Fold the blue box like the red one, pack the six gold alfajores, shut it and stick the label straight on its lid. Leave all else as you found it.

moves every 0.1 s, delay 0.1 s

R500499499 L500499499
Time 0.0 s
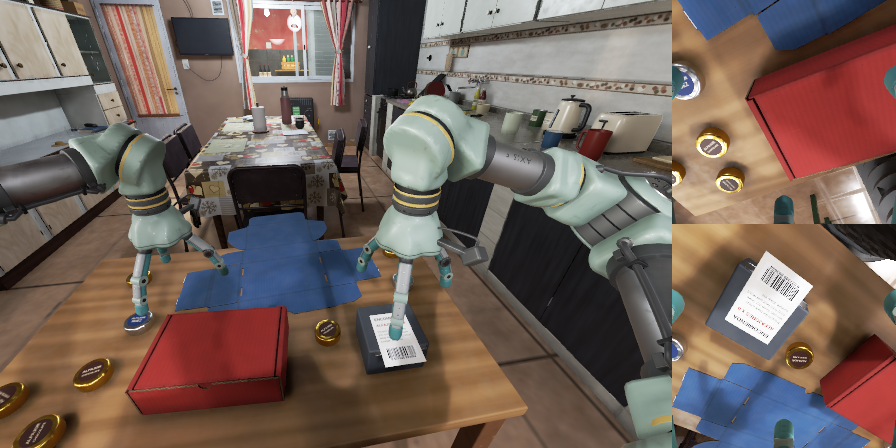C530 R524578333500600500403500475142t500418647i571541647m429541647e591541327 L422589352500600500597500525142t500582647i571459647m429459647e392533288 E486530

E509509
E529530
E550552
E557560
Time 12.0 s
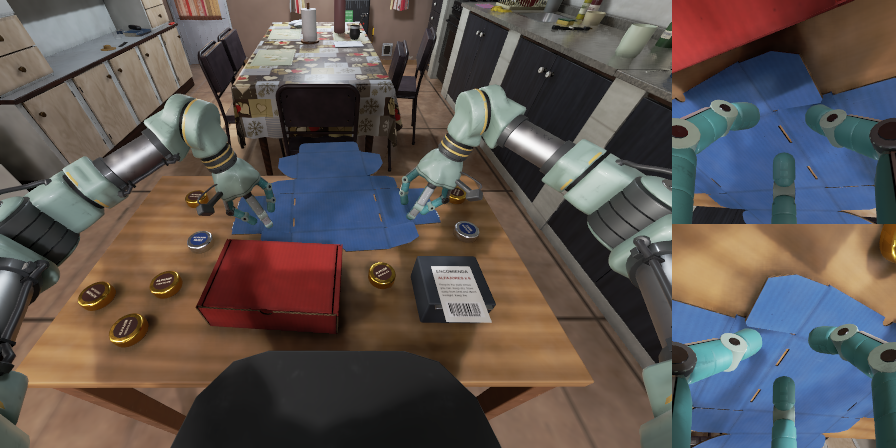C545 R544608373469595498405469491040t500473646i525514647m476514647e599561315 L456608365531595503405532492040t500527647i525486647m475486647e394567309 E500545

R497498499 L499499499
R483497497500500496500 L494502499500500498500
R467496496501500491500 L488507499501500496500
R454495495501500488500 L486517499501500496500
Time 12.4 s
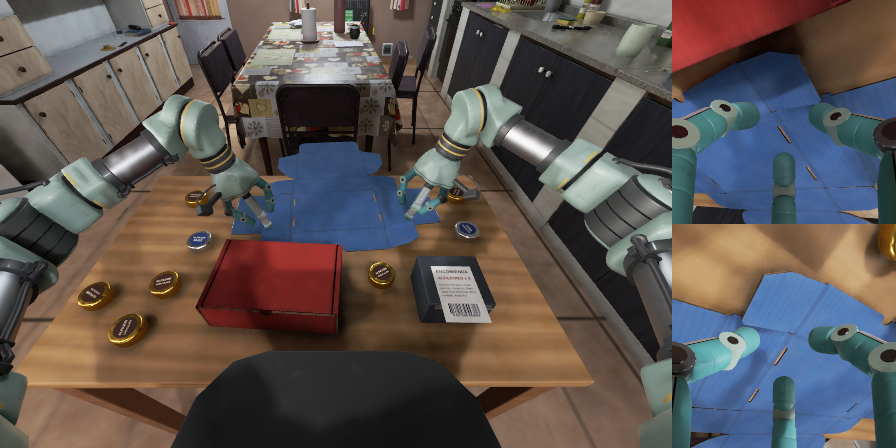C545 R541608372471596497405471491041t500472647i525514647m476514647e598561315 L454609365532595503406532492041t500529646i525486647m475486647e394567308 E500545

R449498496501500488500 L489526499500500496500
R449513495501500492500 L495532499500500497500
R453531496 L503533499500500497500
R468545496 L520522500
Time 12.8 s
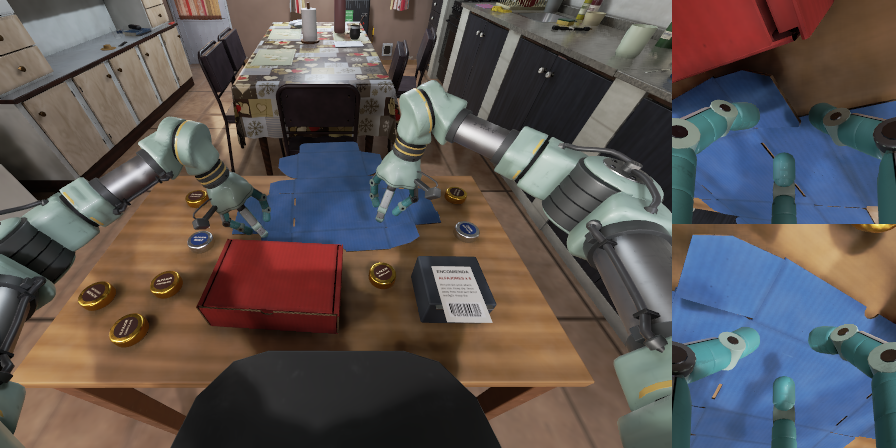C545 R524610371484599499402484491041t500472647i525514647m476514647e585558321 L452618365537593503407537492041t500529646i525486647m475486647e392573305 E500545

R484547497500500500500 L534508501
R497533498 L537488502
L531474501
L526467501
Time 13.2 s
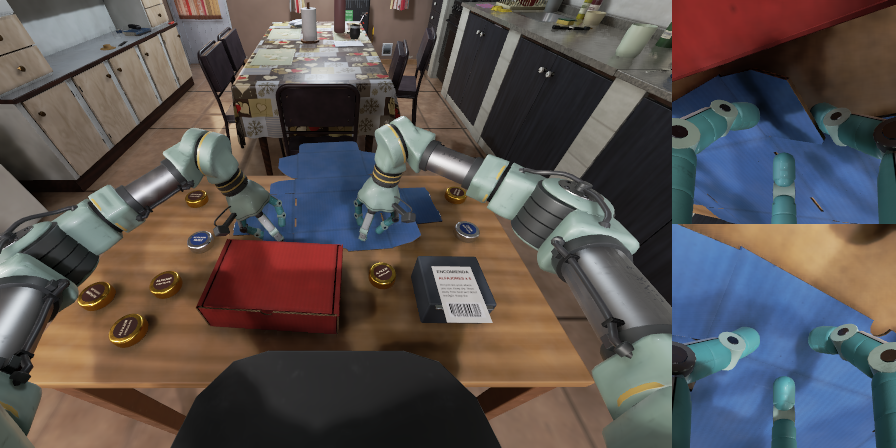C545 R518624370484599499402484491040t500472646i525514647m476514647e578567322 L461620365538592503408538492041t500529646i525486647m475486647e396577307 E500545

R500502499 L528470501
Rt500498501 L533478501500500501500t500499500
L537486502500500502500
Rt500498501 L540496502500500504500t500498500
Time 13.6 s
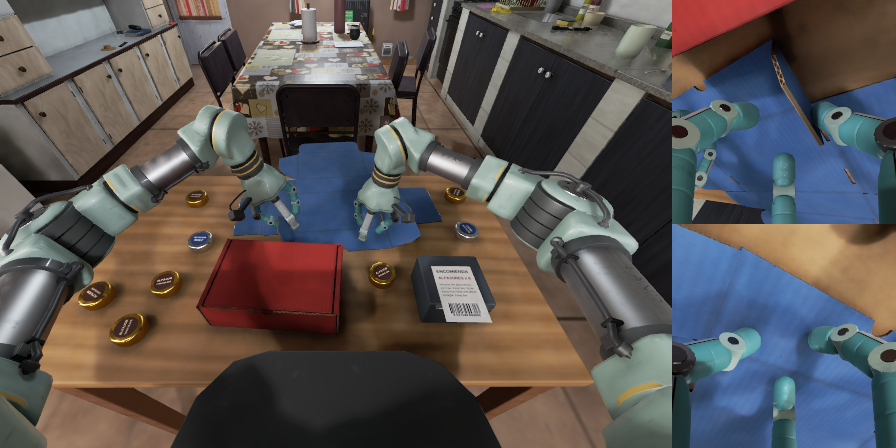C545 R518624371485599499402485491040t500472646i525514647m476514647e578568323 L471611367537593504408537492042t500530647i525486647m475486647e403572313 E500545

L540505502500500505500
Rt500497501 L536515502500500505500
L531521501500500505500
L523525501500500504500t500498499
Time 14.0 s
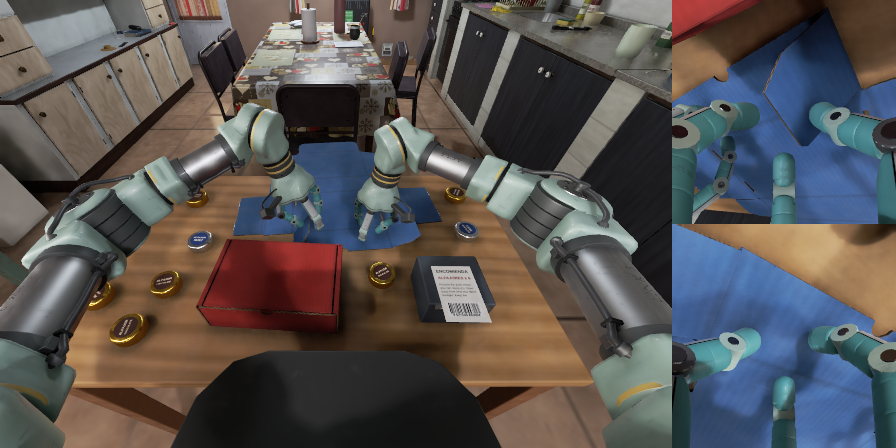C545 R518624371485599499402485491040t500472646i525514647m476514647e578568323 L484614368532595503406532492041t500529647i525486647m475486647e414571318 E500545

L518525500500500504500
L510518500
R502498499t500496502
R510481500
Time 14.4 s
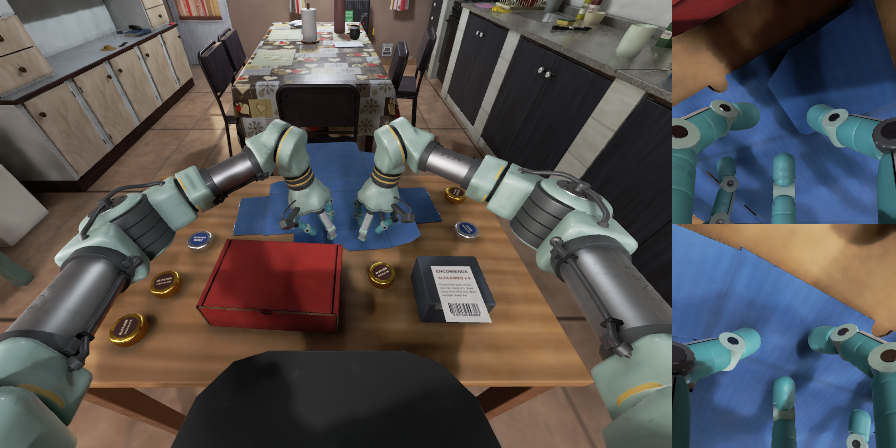C545 R518624371485599499402485491040t500472646i525514647m476514647e578568323 L490621368528596503404528492040t500527646i525486647m475486647e421574320 E500545

R522461501 Lt500501501
R539452502t500499500
R550459502500500501500t500502499 Lt500503502
R551478502499500505500
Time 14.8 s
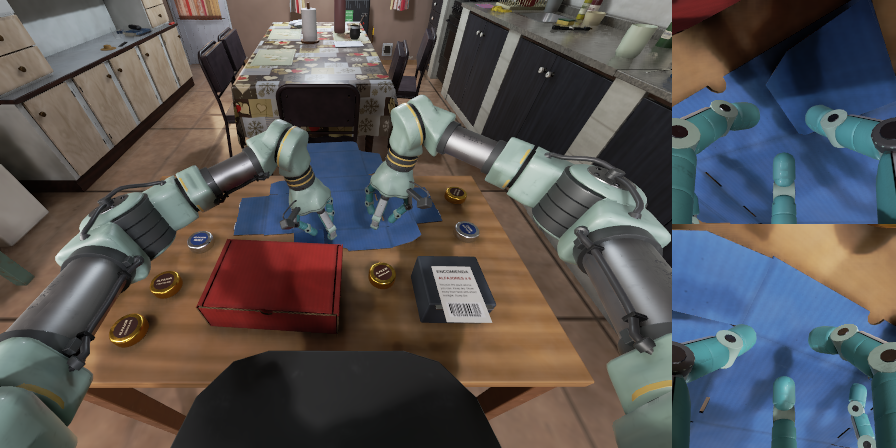C545 R526612371484599499402484491043t500469648i525514647m476514647e583561322 L490621368527596503404528492039t500526646i525486647m475486647e422574320 E500545

R545494502499500510500t500502499 Lt500504502
R539504502499500514500
R535510502499500515500
R525526502499500513500 Lt500504501
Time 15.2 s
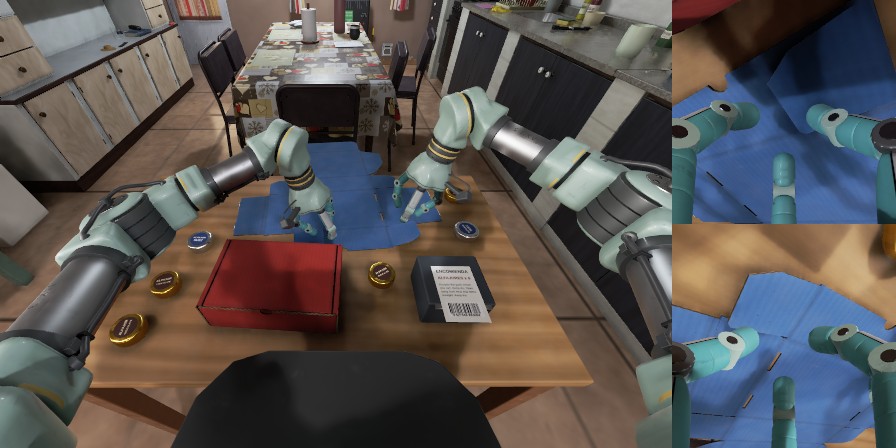C545 R541610373473596498404473491041t500471647i525514647m476514647e596560317 L490621368527596503404527492040t500527646i525486647m475486647e422574320 E500545

R511541501499500509500
R488536498 Lt500504501
R469517497
R464491496 Lt500504502
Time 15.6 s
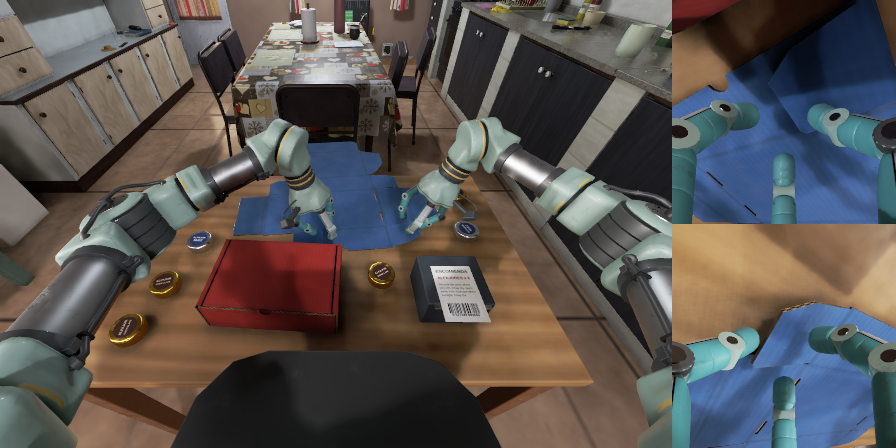C545 R543622373463593496408463491041t500471646i525514647m476514647e599569313 L490621368527596503404527492040t500528646i525486647m475486647e421574320 E500545

R470476496
R474469497 Lt500505502
R472470497
R467477496e479493512
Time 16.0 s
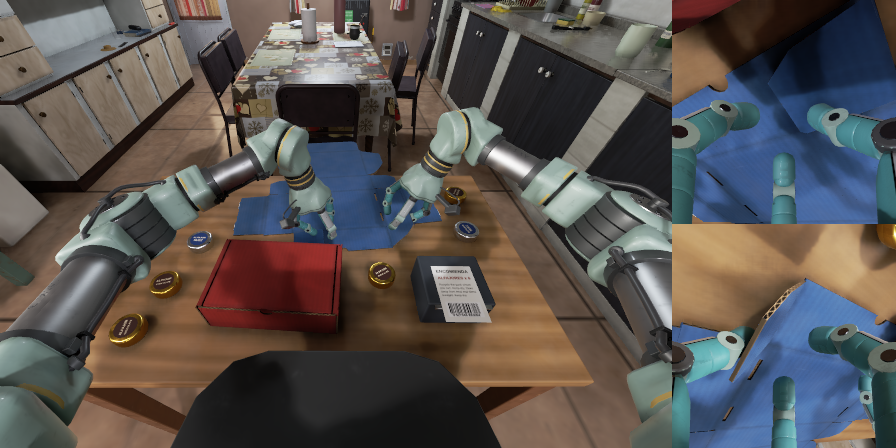C545 R533615372463593497408463491042t500470647i525514647m476514647e595568316 L490621368527596503404527492040t500528646i525486647m475486647e422574320 E500545

R463484496500500498500t500502500e475496512
R460496496500500497500 Lt500505502
R460505496501500495500 Lt500506502
R464514496501500495500t500502499
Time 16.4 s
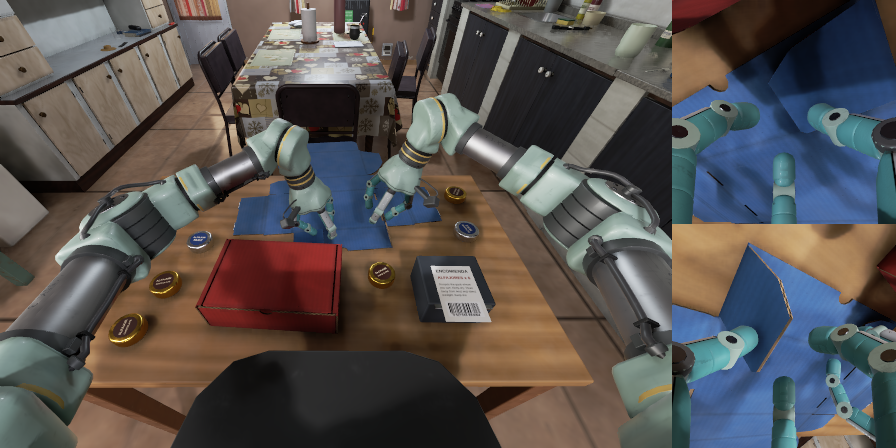C545 R520610371465594497407465491042t500470647i525514647m476514647e588565320 L490621368527596503404527492040t500528647i525486647m475486647e422573320 E500545

R469520496501500495500t500502499
R476524497500500495500
R482525498500500496500
R489518499t500501500
